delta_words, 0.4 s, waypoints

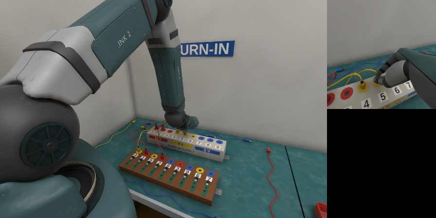R 84 407 691, -22 78 58, 93 0 36, 0, tips 15 38 124, 17 55 126, 6 43 71. Base. Camera 508, -2 39 92, 100 6 0

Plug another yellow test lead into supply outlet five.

R right 2 down 2 away 2 open 1t501508497i501492497m500500495 B500500500
